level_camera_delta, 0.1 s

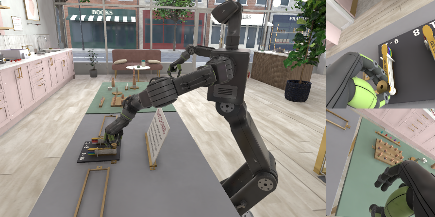R 90 294 1625, -1 100 0, -98 -1 17, 33, tips 15 23 124, 24 70 126, 6 71 125, -10 40 66, -22 39 60. L -221 498 934, 0 100 0, 89 0 46, 16, tips 15 -31 124, 24 -62 125, 6 -64 125, -10 -43 56, -22 -42 51. Base. Camera 561, 1 32 95, 100 -2 0

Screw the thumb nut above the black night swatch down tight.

R500500500500500500500t500499500i500500500m500499500r500500500l500500500 L500501499500556500485t501480493i498511496m500511496r500500500l501501501 B500500500
